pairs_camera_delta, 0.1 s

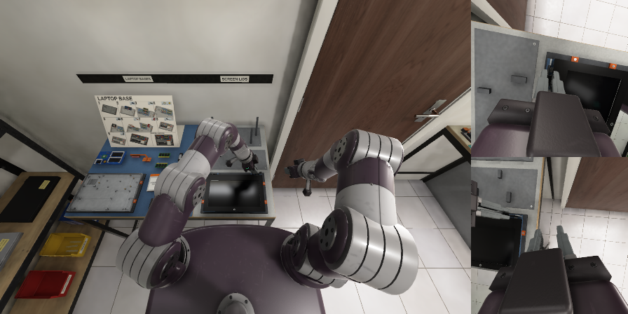R 259 60 817, -14 6 99, 97 -21 15, 30. L 101 69 917, 41 52 75, -1 82 -57, 11. Base. Head 0 55. Camera 844, 0 -57 -82

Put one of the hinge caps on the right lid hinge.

R: position x=+0 y=+0 z=+0 | L: position x=+0 y=+4 z=+6 rotation rx=+0.1 ry=+0.1 rz=-0.3 grip=-2 | base forward=+0 left=+0 turn_left=+0.0
